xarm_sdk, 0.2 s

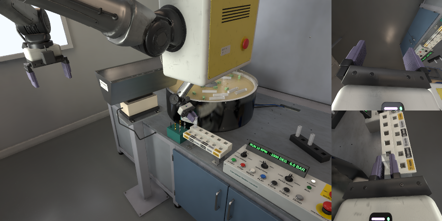R 275 -258 173, -88 5 -47, 6 100 0, 16. L 313 438 634, 0 0 -100, 0 -100 0, 94. Base. Camera -438 622 858, 65 -59 -48, -69 -72 -6
right.set_servo_cartesian([275.3, -257.8, 173.5, -179.9, -62.2, 176.7])
right.set_gripper_position(148)
left.set_servo_cartesian([313.1, 437.7, 634.2, -179.9, 0.0, 0.0])
left.set_gripper_position(850)
base.move(0.0, 0.0, 0.0)

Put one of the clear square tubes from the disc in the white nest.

right.set_servo_cartesian([275.4, -257.9, 170.1, -179.8, -62.1, 176.7])
right.set_gripper_position(94)
left.set_servo_cartesian([313.1, 437.6, 634.1, -180.0, 0.0, 0.0])
